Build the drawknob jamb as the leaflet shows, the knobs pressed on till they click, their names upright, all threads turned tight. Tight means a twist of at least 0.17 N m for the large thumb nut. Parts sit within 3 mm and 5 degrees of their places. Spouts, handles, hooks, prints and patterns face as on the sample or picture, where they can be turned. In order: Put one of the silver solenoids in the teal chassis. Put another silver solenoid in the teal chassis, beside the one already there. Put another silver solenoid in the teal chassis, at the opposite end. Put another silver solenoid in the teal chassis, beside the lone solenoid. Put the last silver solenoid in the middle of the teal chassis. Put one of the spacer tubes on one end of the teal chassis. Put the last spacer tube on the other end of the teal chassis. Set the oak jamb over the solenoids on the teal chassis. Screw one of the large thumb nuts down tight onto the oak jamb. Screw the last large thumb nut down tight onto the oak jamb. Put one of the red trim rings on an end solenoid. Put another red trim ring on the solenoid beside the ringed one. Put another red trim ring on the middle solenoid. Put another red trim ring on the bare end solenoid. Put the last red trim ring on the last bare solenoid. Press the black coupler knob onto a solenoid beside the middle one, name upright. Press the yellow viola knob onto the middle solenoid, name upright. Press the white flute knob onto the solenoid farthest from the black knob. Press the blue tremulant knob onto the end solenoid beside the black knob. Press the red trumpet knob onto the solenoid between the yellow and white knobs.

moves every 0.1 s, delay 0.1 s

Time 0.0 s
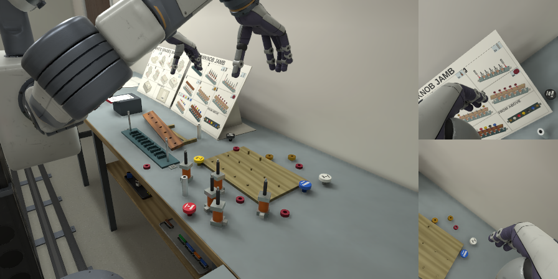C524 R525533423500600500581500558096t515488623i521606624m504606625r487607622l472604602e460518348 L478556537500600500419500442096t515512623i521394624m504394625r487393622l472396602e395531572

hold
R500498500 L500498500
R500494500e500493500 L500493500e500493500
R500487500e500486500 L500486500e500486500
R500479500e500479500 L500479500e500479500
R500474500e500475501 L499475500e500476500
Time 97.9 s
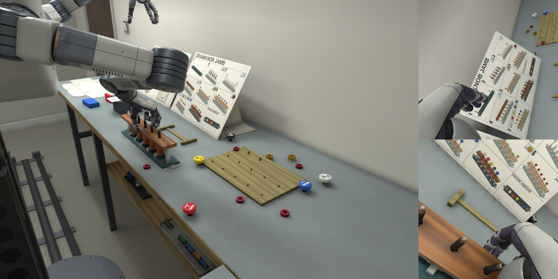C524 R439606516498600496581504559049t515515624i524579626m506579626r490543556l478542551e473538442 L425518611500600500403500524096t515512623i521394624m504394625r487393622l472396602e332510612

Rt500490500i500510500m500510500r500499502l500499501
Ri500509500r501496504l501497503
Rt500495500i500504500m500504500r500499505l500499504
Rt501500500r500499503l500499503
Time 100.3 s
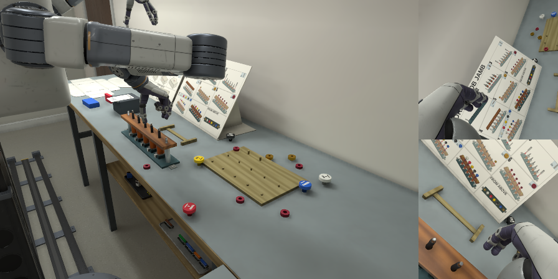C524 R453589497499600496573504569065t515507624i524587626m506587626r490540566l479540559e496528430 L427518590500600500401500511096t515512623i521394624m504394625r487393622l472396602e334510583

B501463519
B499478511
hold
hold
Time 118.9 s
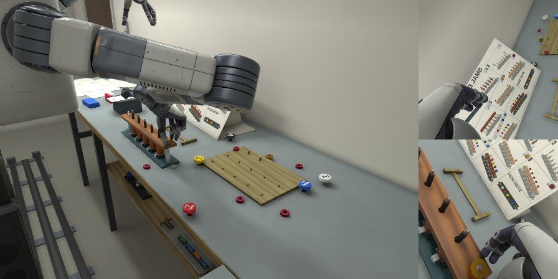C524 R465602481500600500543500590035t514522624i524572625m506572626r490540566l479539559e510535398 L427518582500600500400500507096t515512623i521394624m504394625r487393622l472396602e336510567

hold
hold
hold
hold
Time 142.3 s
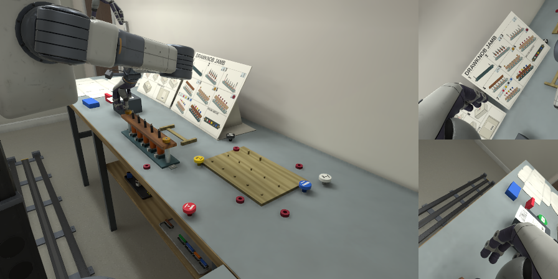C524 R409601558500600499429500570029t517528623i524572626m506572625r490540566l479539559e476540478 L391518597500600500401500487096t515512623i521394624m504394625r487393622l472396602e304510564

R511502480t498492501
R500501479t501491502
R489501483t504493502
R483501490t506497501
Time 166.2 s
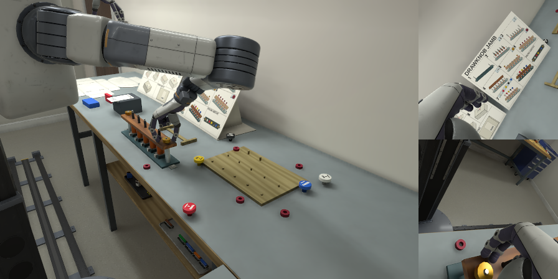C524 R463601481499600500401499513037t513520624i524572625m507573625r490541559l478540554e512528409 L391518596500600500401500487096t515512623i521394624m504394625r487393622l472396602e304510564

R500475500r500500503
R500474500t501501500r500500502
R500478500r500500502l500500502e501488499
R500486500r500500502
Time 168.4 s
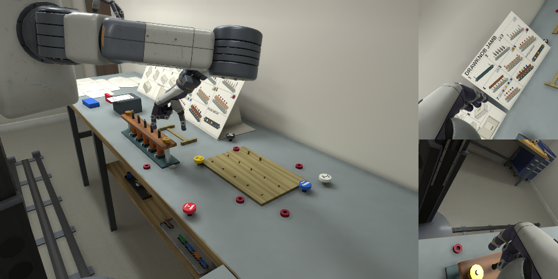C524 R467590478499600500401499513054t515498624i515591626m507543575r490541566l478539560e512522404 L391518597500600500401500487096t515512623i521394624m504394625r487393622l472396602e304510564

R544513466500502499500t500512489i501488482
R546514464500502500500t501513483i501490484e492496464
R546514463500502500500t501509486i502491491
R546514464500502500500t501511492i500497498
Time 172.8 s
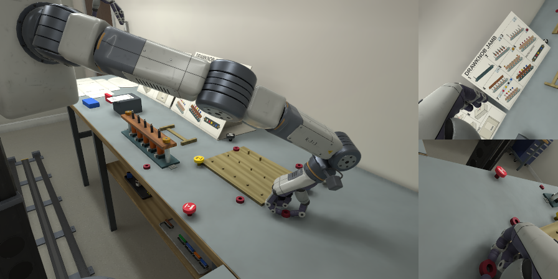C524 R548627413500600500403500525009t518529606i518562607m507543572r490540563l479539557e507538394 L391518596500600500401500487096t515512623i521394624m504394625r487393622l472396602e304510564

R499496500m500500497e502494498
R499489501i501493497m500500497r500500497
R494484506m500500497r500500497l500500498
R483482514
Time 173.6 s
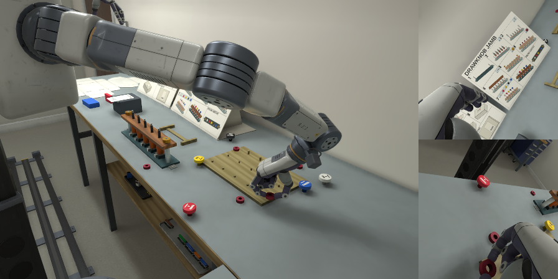C524 R537617423501600500403501525008t518530607i518562608m507544565r491541557l479540552e506528383 L391518596500600500401500487096t515512623i521394624m504394625r487393622l472396602e304510564

R455484538m500501498r499501499l500501499
R454486538
R454486537
R455486538m500501500r500502499l500501500
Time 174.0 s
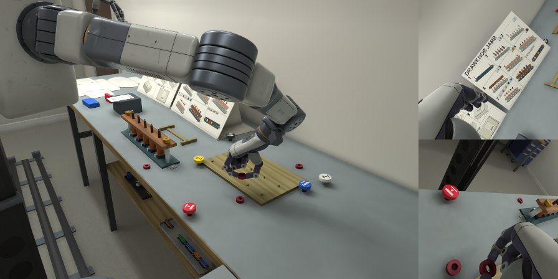C524 R519612438501600500403501525009t518530606i518563608m507544563r490542556l478541551e505523379 L391518596500600500401500487096t515512623i521394624m504394625r487393622l472396602e304510564

R456485538
R455486539e505498511
R455486539e506498514
R454486539e507499518
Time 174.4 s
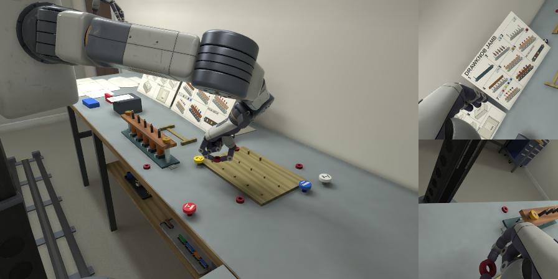C524 R502606453501600500403501525009t518530606i518563608m507545563r490543556l478542551e505523380 L391518596500600500401500487096t515512623i521394624m504394625r487393622l472396602e304510564

R455486538e507501520
R455486537e508500525
R456486537
R455486538
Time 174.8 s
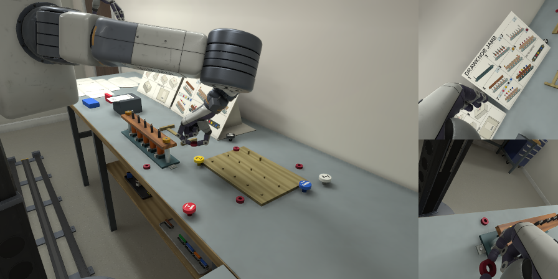C524 R485600468500600500403500525009t518530606i518563608m507545563r490543556l478542551e509523389 L391518596500600500401500487096t515512623i521394624m504394625r487393622l472396602e304510564

R455486538
R455487538e506500541
R457489536e504500543
R460492533501500500500e502499542
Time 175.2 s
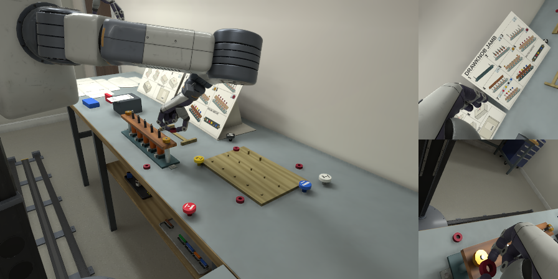C524 R468595483500600500403500525009t518530606i518563608m507545563r490543556l478542551e512524403 L391518596500600500401500487096t515512623i521394624m504394625r487393622l472396602e304510564

R468498526
R479506518
R490509509
R496506503
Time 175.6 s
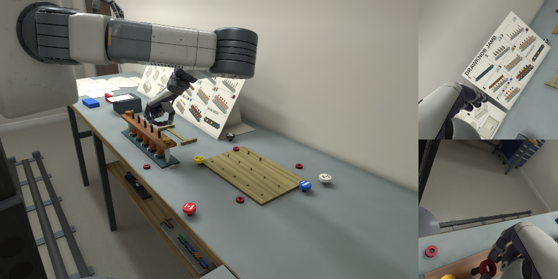C524 R457595492500600500403500525009t518530606i518563608m507545563r490543556l478542551e512524417 L391518597500600500401500487096t515512623i521394624m504394625r487393622l472396602e304510564

hold
hold
hold
R499502500500500501500
R499504501
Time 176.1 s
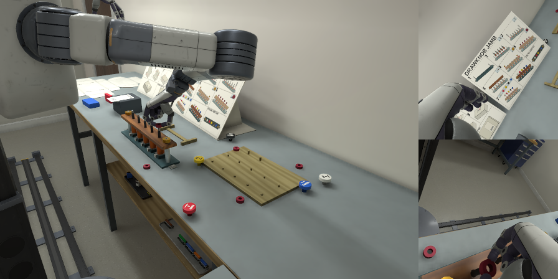C524 R456596493500600501403500525009t518530606i518563608m507545563r490543556l478542551e512525418 L391518596500600500401500487096t515512623i521394624m504394625r487393622l472396602e304510564

R499506501500500501500
R500506500
R500508500
R500511500
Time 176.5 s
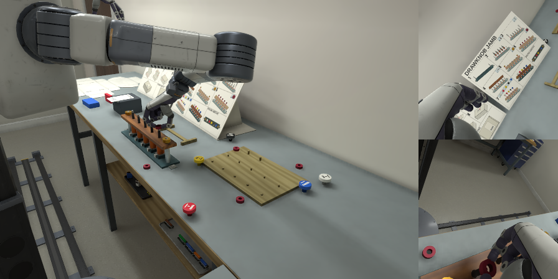C524 R456598493499600500403499525009t518530606i518563608m507545563r490543556l478542551e512527419 L391518596500600500401500487096t515512623i521394624m504394625r487393622l472396602e304510564

R500515500
R500517500
R500516500
R500512500
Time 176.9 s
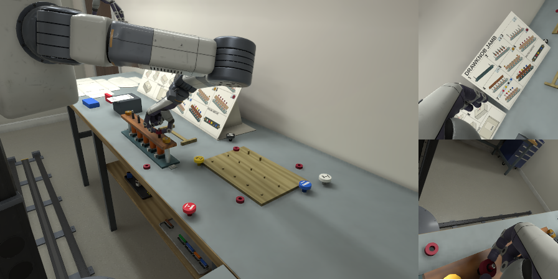C524 R456603493499600500403499525009t518530606i518563608m507545563r490543556l478542551e511529419 L391518596500600500401500487096t515512623i521394624m504394625r487393622l472396602e304510564

R500507500
hold
hold
hold
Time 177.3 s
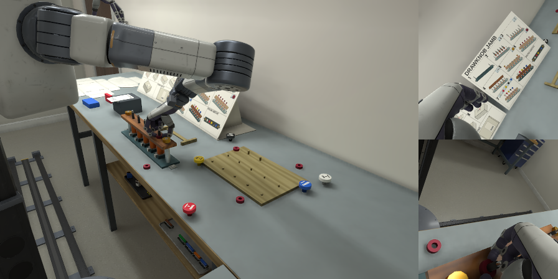C524 R456607493499600500403499525009t518530606i518563608m507545563r490543556l478542551e511531420 L391518596500600500401500487096t515512623i521394624m504394625r487393622l472396602e304510564

R500500500500499500500t499504498i501493497
Rt500502499i501497499
Rt500499500i500501500
Rt500497500i500503500
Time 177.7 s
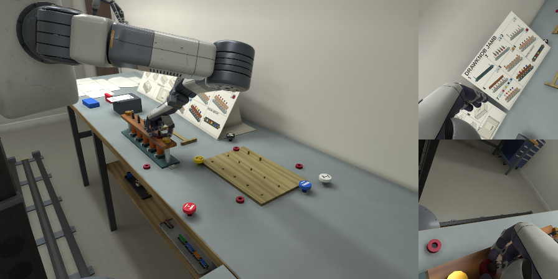C524 R456607493499600501403499524009t517530607i518563608m507545563r490543556l478542551e511531420 L391518596500600500401500487096t515512623i521394624m504394625r487393622l472396602e304510564

Rt500495501i499505500
Rt499492501i499507499m500499504r500499502l500499501
Rt499495500m500498507r500498506l501498505
Rt500498499m500498507r500498504l500499503
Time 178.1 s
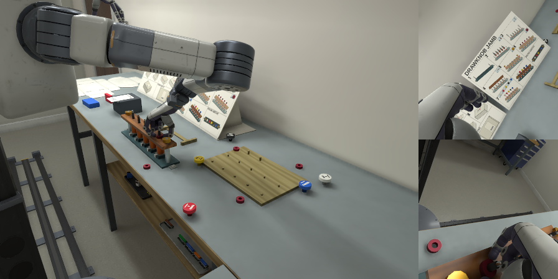C524 R456607493499600500403499524016t517525607i517568608m507545564r490543556l478542551e511531420 L391518596500600500401500487096t515512623i521394624m504394625r487393622l472396602e304510564

Ri500501500m500500506r500497504l501498505
Rm500500505r500498504l500499504
R500495500l501499504
R500485500m499500503e502491498
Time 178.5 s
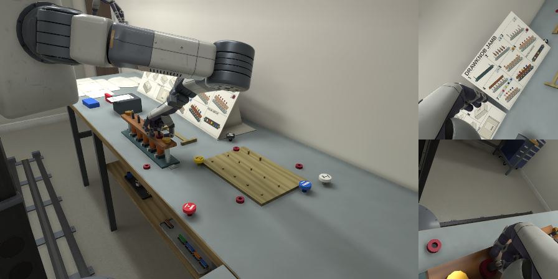C524 R456607493499600500403499524020t517523606i517571607m507543572r490540562l478539557e511531420 L391518596500600500401500487096t515512623i521394624m504394625r487393622l472396602e304510564

R504474496r500500502e504484491
R511469489500501500500l500500501e505481479
R521475479500504500500r500501501e503485466
R531490470500507500500r500501501e500491454
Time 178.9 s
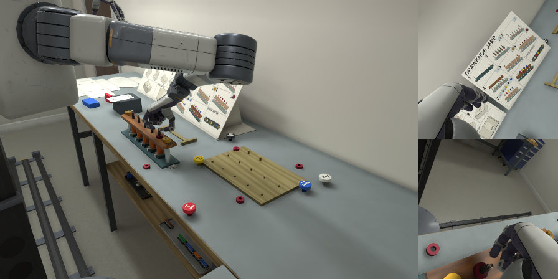C524 R457598491499600501403499525019t517523606i517571607m506543575r490539565l479539559e512527417 L391518597500600500401500487096t515512623i521394624m504394625r487393622l472396602e304510564

R538504463500509500500m500500499e497494447
R540512461500509500500
R540514461500509500500
R539514462499510500500
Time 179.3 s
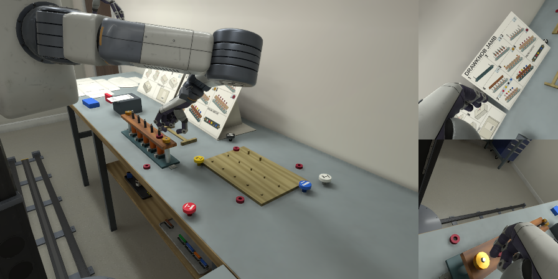C524 R472598476499600501407499536019t517523606i517571607m506543574r490540566l478539560e510524393 L391518596500600500401500487096t515512623i521394624m504394625r487393622l472396602e304510564

R539513462499510500500
R539513462499510500500
R540514461500509500500
R539514462500509499500
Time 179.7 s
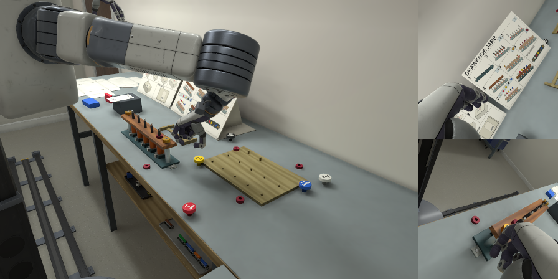C524 R487603461499600501412499548019t517523606i517571607m506543574r490540566l478539560e504523377 L391518596500600500401500487096t515512623i521394624m504394625r487393622l472396602e304510564

R539514462500510499500
R539513463499510499500
R540514462499510500500
R540515462499509500500
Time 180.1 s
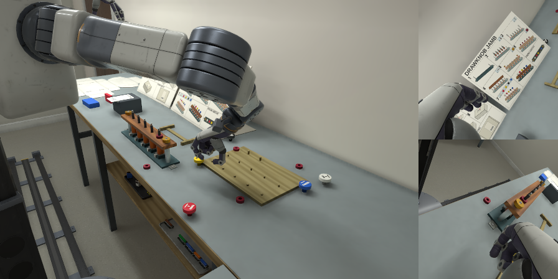C524 R500608448500600501418499558019t517523606i517571607m506543574r490540566l478539560e500521370 L391518596500600500401500487096t515512623i521394624m504394625r487393622l472396602e304510564

R538516463500509500500
R536517465500508499500
R530519471500507499500
R521521480
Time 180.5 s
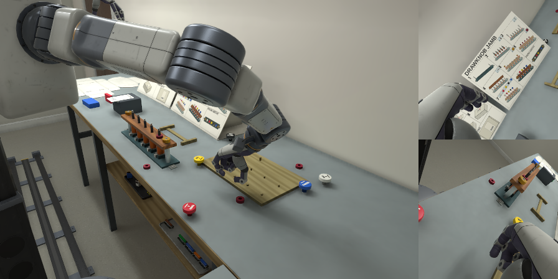C524 R515614434500600501426499567019t517523606i517571607m506543574r490540566l478539560e497521365 L391518596500600500401500487096t515512623i521394624m504394625r487393622l472396602e304510564

R511518489499502500500
R504510496e504499505
Re502498503
hold
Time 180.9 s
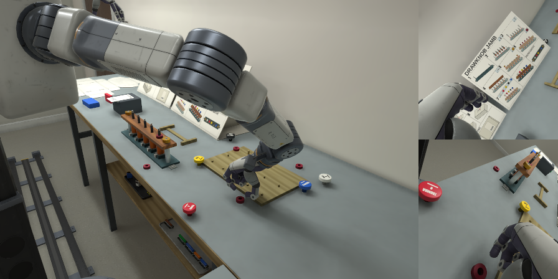C524 R521621428500600500429500570019t517523606i517571607m506543574r490540566l478539560e499522367 L391518596500600500401500487096t515512623i521394624m504394625r487393622l472396602e304510564

hold
R499507499
R499513499
R499517499
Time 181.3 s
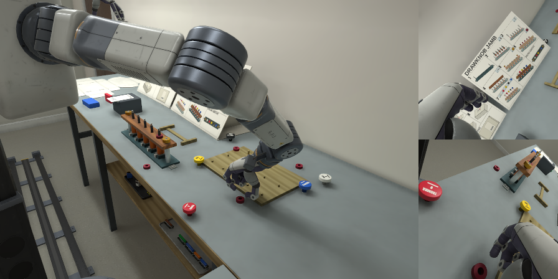C524 R521621428500600500429500570019t517523606i517571607m506543574r490540566l478539560e499522367 L391518596500600500401500487096t515512623i521394624m504394625r487393622l472396602e304510564

R500514500
R500509500
R500503500501500500500
hold
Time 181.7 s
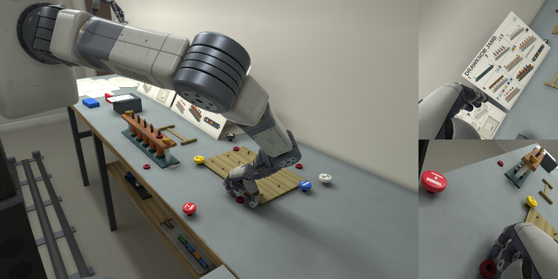C524 R520626428500600500429500570019t517523606i517571607m506543574r490540566l478539560e500524370 L391518596500600500401500487096t515512623i521394624m504394625r487393622l472396602e304510564

R500500500
hold
Rt500505500i501490500
R500500500500499500500
Ri500495500
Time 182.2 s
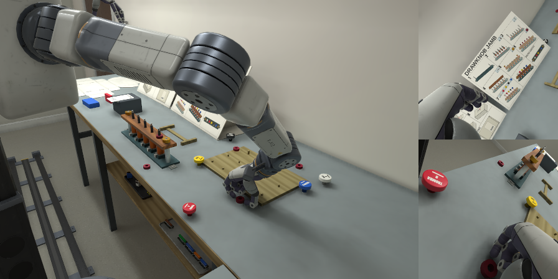C524 R520627428500600501429499570018t517524606i517569608m506543574r490540566l478539560e500524370 L391518596500600500401500487096t515512623i521394624m504394625r487393622l472396602e304510564

R500500500500500500500i500497500
Rt500501500
R500500500500500500500t500502500
Rt500500499
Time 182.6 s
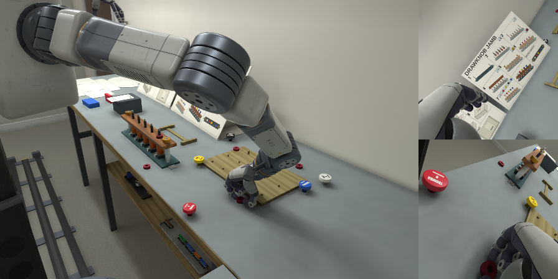C524 R520627428500600501429499570010t517528606i518563608m506543574r490540566l478539560e500524370 L391518596500600500401500487096t515512623i521394624m504394625r487393622l472396602e304510564

Rt501502499i501496498m500500499r500500499l500500499
Rt500504498i501494497m501500497r500500497l501500497
hold
Rt500506498i501493497m500500497r500500497
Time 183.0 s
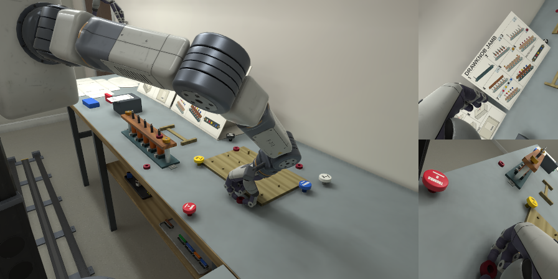C524 R520627428500600501428499570009t518529606i518562608m506543572r490540565l478539559e500524370 L391518596500600500401500487096t515512623i521394624m504394625r487393622l472396602e304510564

R500498500m500500497r500500497l501500497
R500493500m500500497
R498486502m500500497r500500497
R490482510500501500500m500500497r500500497l500500498
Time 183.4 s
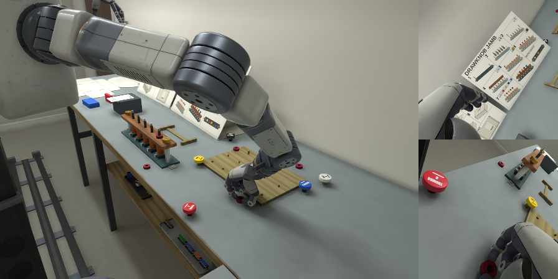C524 R520625428500600501428499570008t518530607i518562608m507543568r490540561l479539555e499523369 L391518596500600500401500487096t515512623i521394624m504394625r487393622l472396602e304510564

R480480521500503500500
R470479531500506500500m500500497r500501498l500501498
R464478537500509500500
R461479539500511500500
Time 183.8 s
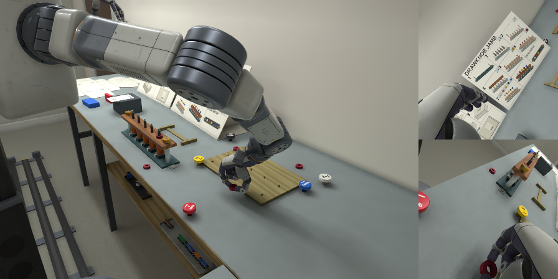C524 R514618435500600500431500572008t518530607i518562608m506543565r491540558l479540553e498521366 L391518596500600500401500487096t515512623i521394624m504394625r487393622l472396602e304510564

R460479541500512500500m500501499r499501499l500501499
R460481541500512500500
R460481541501512501500
R460482541501512501500m500501499r500501499l500501499e508501512
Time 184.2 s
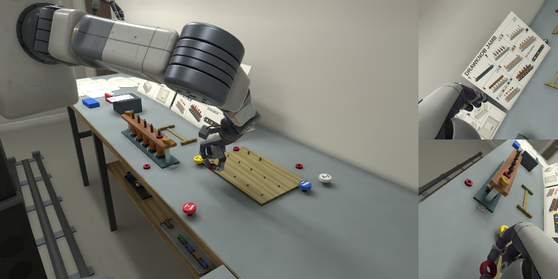C524 R499610450501600500443500582008t518530607i518562608m506544563r490541557l479541552e498520365 L391518596500600500401500487096t515512623i521394624m504394625r487393622l472396602e304510564

R460481541500513501500e511500517
R460481540500513500500e513501523
R460481541500512500500e515504529
R460482541500512500500e516508535
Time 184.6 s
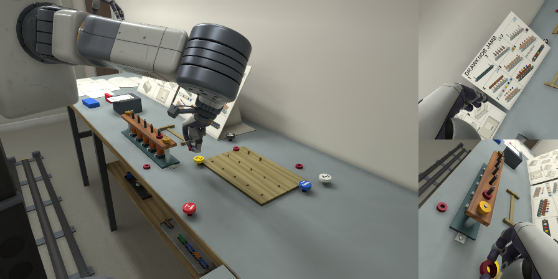C524 R484603466500600500457500590009t518530607i518562608m506545563r490542556l478542551e501521372 L391518596500600500401500487096t515512623i521394624m504394625r487393622l472396602e304510564

R460482541500512501500e516511541
R460482540501513501500e514513546
R460483541501513500500
R460485542500513500500
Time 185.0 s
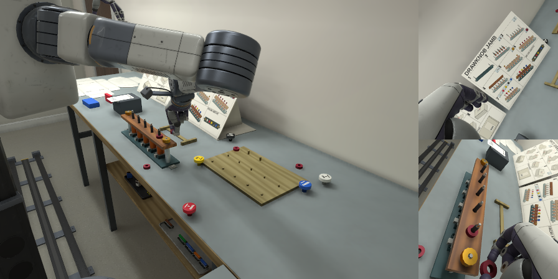C524 R468596482500600500471500596009t518530607i518562608m506545562r490542556l478542551e508524387 L391518596500600500401500487096t515512623i521394624m504394625r487393622l472396602e304510564

R460487542500512500500
R463494538500510500500
R468502533501508500500e496520556
R479512521500505500500
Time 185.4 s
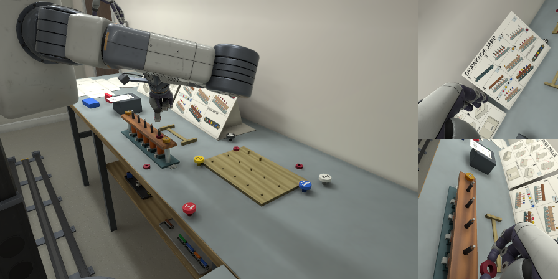C524 R453591498500600500486500599009t518530607i518562608m506545562r490542556l478542551e511532411 L391518596500600500401500487096t515512623i521394624m504394625r487393622l472396602e304510564

R489516510
R497513502500501500500
hold
hold
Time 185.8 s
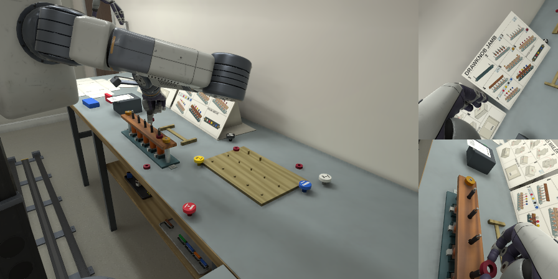C524 R447596504500600500491500600009t518530607i518562608m506545562r490542556l478542551e509538421 L391518597500600500401500487096t515512623i521394624m504394625r487393622l472396602e304510564

hold
hold
R500502501
R500504501
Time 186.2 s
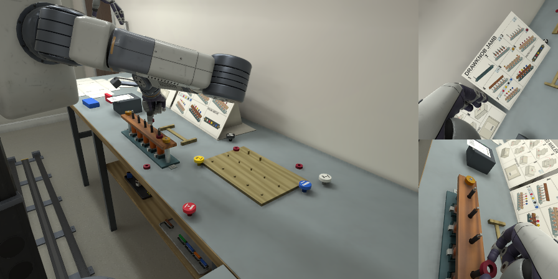C524 R447596504500600501491499600009t518530607i518562608m506545562r490542556l478542551e509538421 L391518596500600500401500487096t515512623i521394624m504394625r487393622l472396602e304510564

R500505501499500500500
R500506500
R500508500
R500512500
